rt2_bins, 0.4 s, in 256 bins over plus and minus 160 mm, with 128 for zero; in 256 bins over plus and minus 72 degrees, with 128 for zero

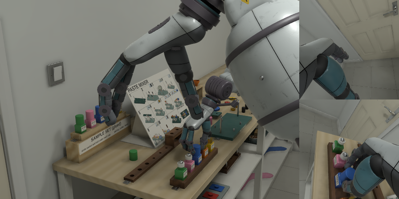R 557 -349 91, 2 1 -100, 86 52 2, 29, tips 21 33 153, 34 83 154, 8 82 154. L 699 398 518, 0 0 -100, -100 0 0, 119, tips 21 14 152, 30 -130 154, 6 -130 154. Base. Camera 681 991 733, 4 -95 -31, -100 -3 -3

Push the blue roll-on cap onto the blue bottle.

0 128 128 128 128 128 128 162 128 124 128 128 134 128 128 134 128 128 128 128 128 128 128 0 128 128 128 128 128 128 128 128 128 128 128 128
